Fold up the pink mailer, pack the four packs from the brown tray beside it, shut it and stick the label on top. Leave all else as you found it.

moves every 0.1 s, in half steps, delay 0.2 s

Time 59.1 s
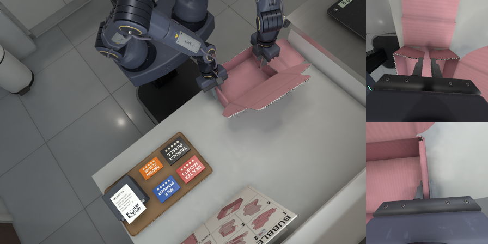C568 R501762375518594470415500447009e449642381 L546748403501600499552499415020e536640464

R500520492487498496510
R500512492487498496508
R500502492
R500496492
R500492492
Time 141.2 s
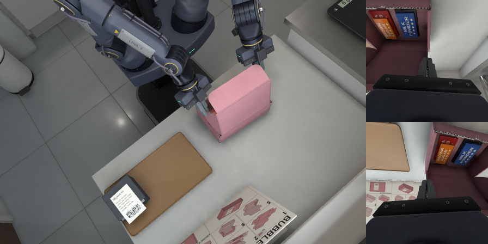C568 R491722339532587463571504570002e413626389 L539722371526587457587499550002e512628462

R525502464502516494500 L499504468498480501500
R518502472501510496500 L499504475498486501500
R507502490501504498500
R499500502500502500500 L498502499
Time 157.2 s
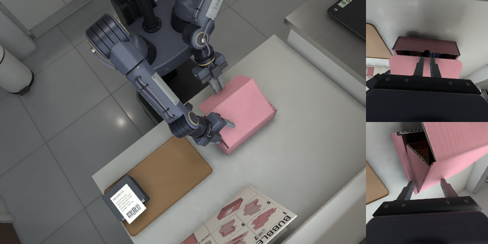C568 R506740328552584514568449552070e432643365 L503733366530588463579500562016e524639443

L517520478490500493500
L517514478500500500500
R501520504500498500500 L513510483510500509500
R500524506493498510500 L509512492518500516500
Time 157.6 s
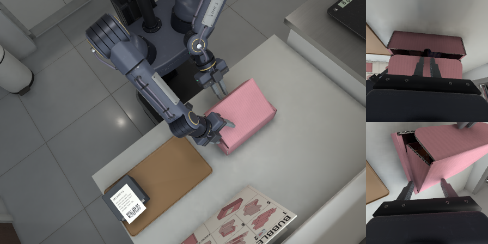C568 R506740328552584513568449553070e432643365 L506738362536581454579500562016e523641439

R502528507486500521500 L502518501524500519500
R502530507483500524500 L496520507527500520500
R502530507483498522500 L491520510526500520500
R500526506490498514500 L491512508517500513500
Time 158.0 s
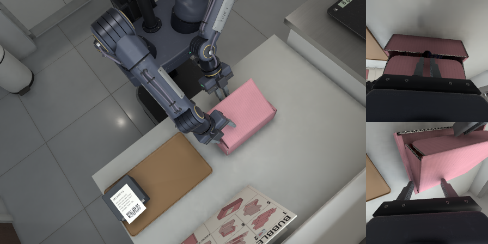C568 R506741328544590507573460556071e436642369 L507741361526590466579500562016e526645437

hold
R499520504
hold
R499520504499500502500
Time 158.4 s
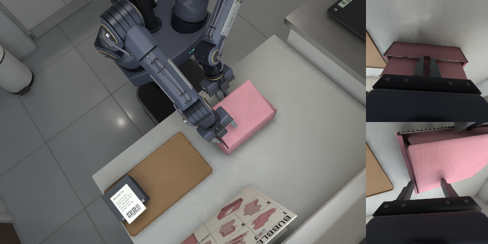C568 R507742329536593501575470558071e442642374 L506743362519595476579500562016e530648435

R499524504495500509500 L498498501505500506500
R499526504490498514500 L493496509510500509484
R501528504486498519500 L483478530507500510500
R501528504486500519500 L481460551501502511500
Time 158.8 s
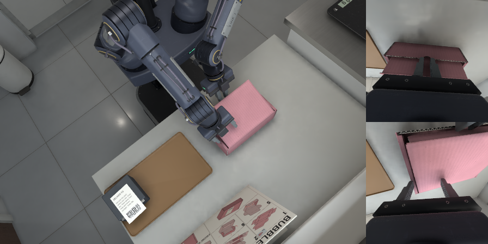C568 R507742329532595498577475559071e443642376 L506743363517596478579500562016e530648435

R499528504486500519500 L512452551493504517500
R499526504489500516500 L553460534487504523500
R499526504490500514500 L579470514485504529500e560512594
R499524504493500509500 L584478499488504534500
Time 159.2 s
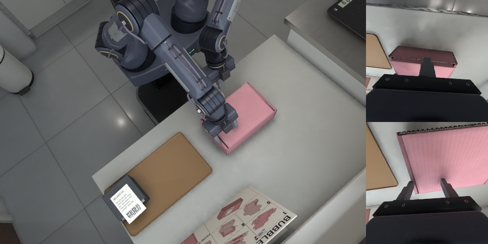C568 R507744329519597488579492561071e451643383 L507736371508597476579509560000e532644445

R499522504496500505500 L587486481491504537500
R497520503502500501500 L580494467495506540500
R497520503 L576500453500508542500
L571504448502508542500
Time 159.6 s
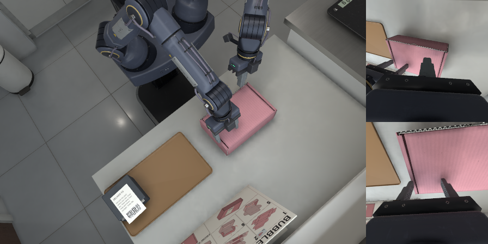C568 R507745329512598482579501561072e456645388 L524732370484594469576532557000e545650460

L555506453502506536500
L543506465502504528500e528574460
L524502480502502515500
L507500491
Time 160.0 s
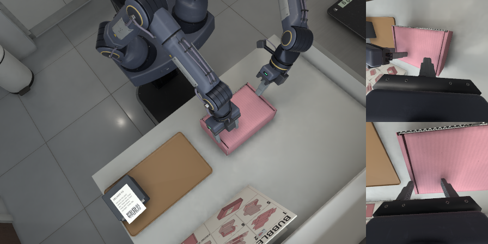C568 R507745329512598483579501561072e456645388 L537733360457586472567552554000e557668455

hold
hold
hold
hold
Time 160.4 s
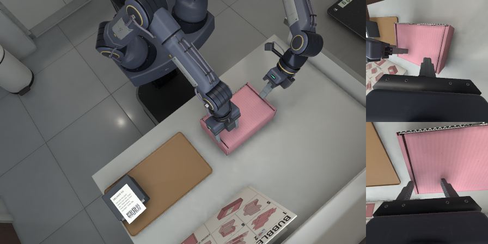C568 R507745329512598482579501561072e456645388 L540733359453584472565554554000e559674452

hold
L498500499
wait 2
R497494503
R491472502504496501478
R459462490513480514500e477490479
R421468479523460528500e476502454
R399476469529450537500
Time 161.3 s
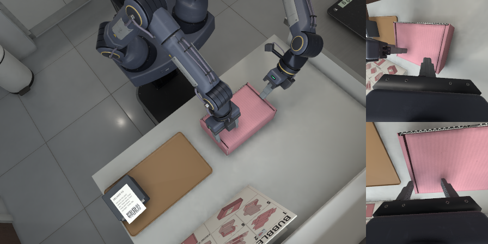C568 R507743329511598484578501562072e455644388 L540733358453584473565554554000e559674452

R395478468530446542500
R397476468530446542500
R395476468530444542500
R396478464530446542500
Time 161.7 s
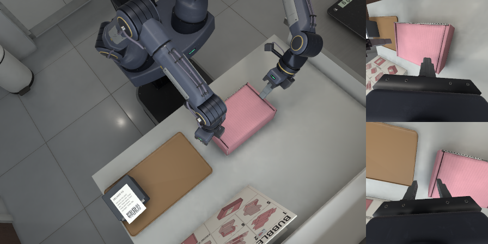C568 R490737324491600502554504584050e450645379 L540733358453584472565554554000e559673452

R400478459529446544500
R408482451528446541500
R417488441528444541500
R424494430528446541500
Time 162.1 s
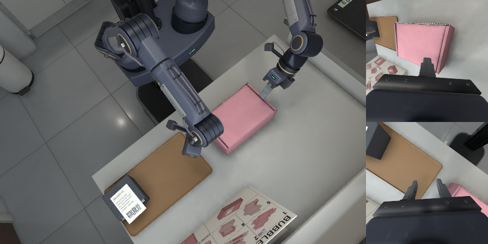C568 R469733316460591512518495598050e450651369 L540733358453584472565554554000e559673452

R435500421527446543500
R443506411527444543500e533586459
R451510403528444541500e530594461
R456512400528446541500
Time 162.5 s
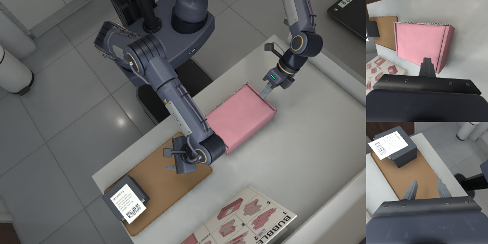C568 R454731303432573508485475596050e454663361 L540733358453584472565554554000e559673452

R459512397528446541500
R459516397528444541500
R460518401528444539500
R463520425524452534500
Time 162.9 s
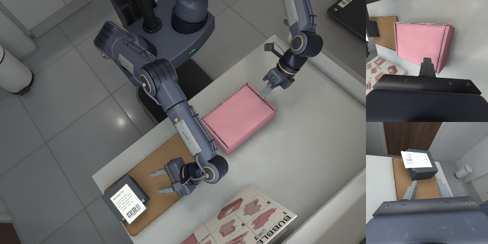C568 R445733282414550491462449577050e458681353 L540733358453584472565554554000e559673452

R469522449518462526500
R482516476508476515500
hold
R500500500
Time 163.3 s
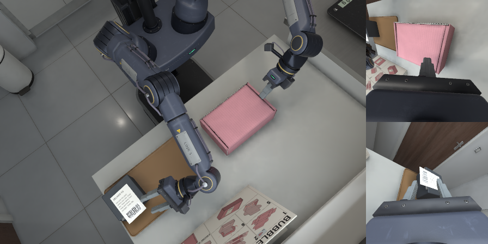C568 R437738266410532469456427552050e458689350 L539733358453584472565554554000e559673452

hold
hold
hold
hold
R497498503
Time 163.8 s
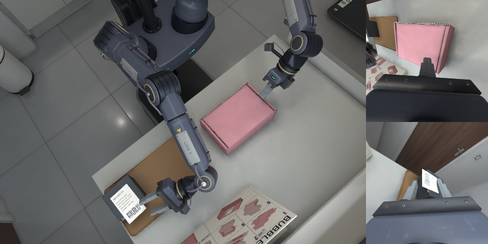C568 R436739265411530465455426550050e458689351 L540733358453584473565554554000e559673452

hold
hold
hold
R470504489
R443512480
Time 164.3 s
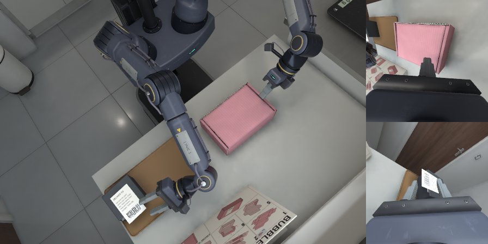C568 R436739265411530465455426550050e458689351 L540733358453584473565554554000e559673452

R436516477
R455512483
R471506492
R486502498500500500460
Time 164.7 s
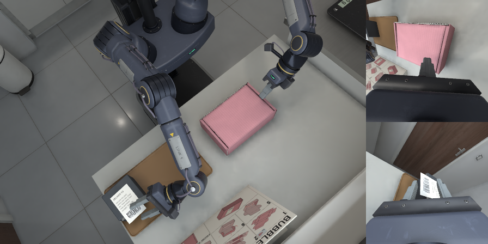C568 R427741261411530466455426550050e455688348 L539733358453584473565554554000e559673452

R496500501500500500460
R498498501500500500460
R499498502500500500460
R496500505502502501469 L498498501
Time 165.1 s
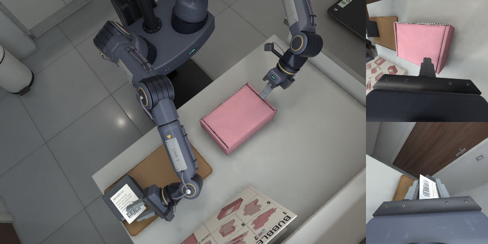C568 R424742260411530466455426550037e454689347 L539733358453584473565554554000e559673452

hold
R497500503500500500500
hold
hold
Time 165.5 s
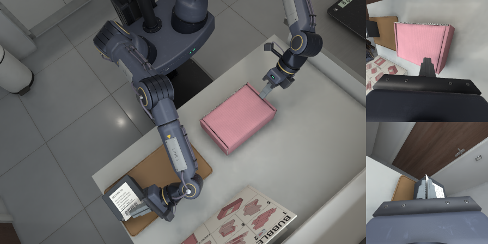C568 R424740261411529466456425550003e454689347 L539733359453584472565554554000e559673452

R498502501498500493500
R498488501493500490500
R491456508483498480500
R491424510472498473500
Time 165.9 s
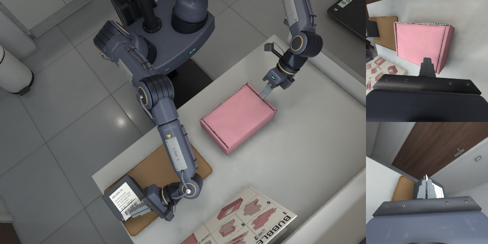C568 R424740261411530466456426551001e454688347 L539733358453584473565554554000e559673452

R491396508467500470500
R496396505469500470500
R502412501474500476500
R503430497478500481500
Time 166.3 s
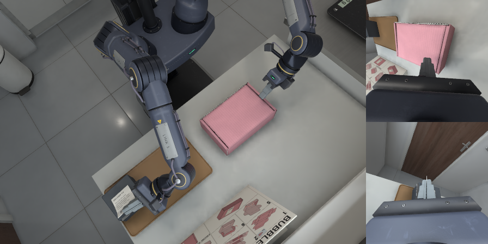C568 R422725262417538459445445562000e452671353 L539733358453584473565554554000e559673452

R503460497
R500482500495500496500
hold
R498498501500500500500
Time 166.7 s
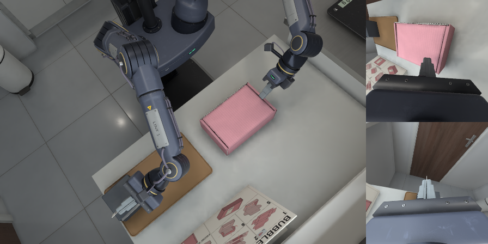C568 R423713261421541454439459568000e448660358 L539733358453584473565554554000e559673452

hold
hold
R511500532493520481500
R523500563488542463500
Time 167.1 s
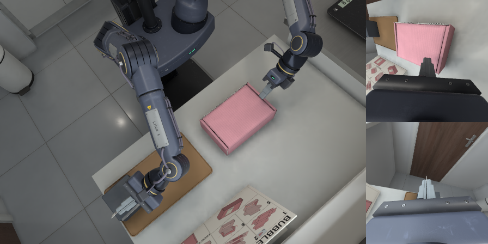C568 R423713261421541454439459568000e448660358 L539733358453584473565554554000e559673452

R531498580484552454500
R531500580482554453500
R534500578484554454500
R536500579485556452500
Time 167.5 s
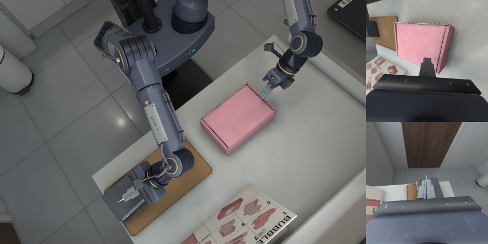C568 R428713273423557471453479586000e447657360 L539733358453584473565554554000e559673452

R534500576485554452500
R536500577485554452500e475458528
R540498578484556454500
R541498574486556456500
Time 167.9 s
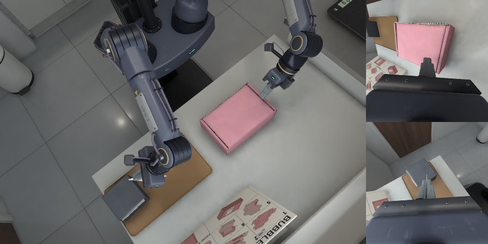C568 R435713288439578490485501599000e442650364 L539733358453584473565554554000e559673452

R544498573489558457500
R548498572492560456500
R554500572495560459500
R559500571499560460500
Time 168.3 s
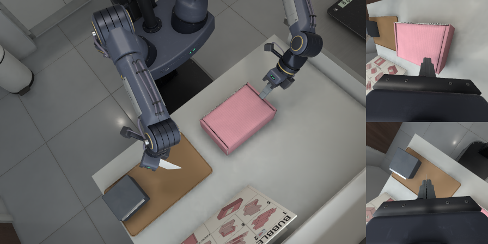C568 R444713303463593501526509596000e436640371 L539733358453584473565554554000e559673452

R562500568504562464500
R567500565508564465500
R572502562516562467500e489490518
R577502560521560471500
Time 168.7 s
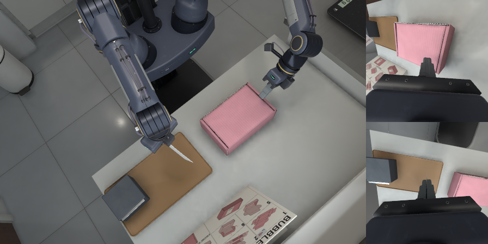C568 R457713317493599511566497575000e428634378 L539733358453584473565554554000e559673452

R581504557527562472500
R583504553532558474500
R584504547538554476500
R587506544544552477500
